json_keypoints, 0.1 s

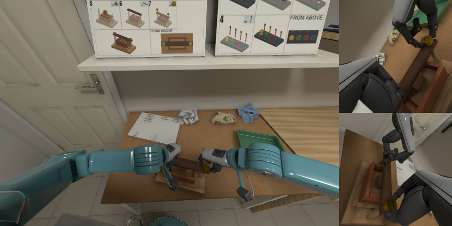R 357 -100 146, 1 0 -100, 53 85 1, 12, tips 13 27 125, 16 64 126, 6 44 69. L 356 40 139, 0 -1 -100, -92 40 -1, 0, tips 21 -43 81, 18 -42 122, 6 -44 75. Base. Head 11 43. Camera 142 15 626, 72 13 -68, 18 -98 0
{"right": {"points": [356.1, -100.1, 266.0, 348.2, -113.5, 145.9, 365.2, -85.9, 146.1], "thumb": [13.2, 26.8, 124.6], "index": [15.9, 64.2, 126.0], "middle": [6.5, 44.2, 69.2]}, "left": {"points": [355.5, 41.0, 259.1, 346.7, 44.0, 139.0, 365.0, 35.9, 139.2], "thumb": [21.0, -42.6, 80.7], "index": [18.3, -41.6, 122.2], "middle": [6.2, -44.0, 74.8]}, "base": [0.0, 0.0, 0.000], "head": [0.184, 0.753]}

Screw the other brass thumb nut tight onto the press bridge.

{"right": {"points": [356.6, -100.0, 266.0, 347.8, -114.5, 145.9, 366.1, -84.8, 146.1], "thumb": [17.2, 23.8, 124.6], "index": [14.9, 67.2, 125.9]}, "left": {"points": [355.7, 40.4, 247.9, 345.8, 44.8, 128.0, 364.1, 36.8, 127.8], "thumb": [21.5, -44.1, 80.2], "index": [15.3, -55.5, 126.2], "middle": [6.2, -44.0, 74.7]}}
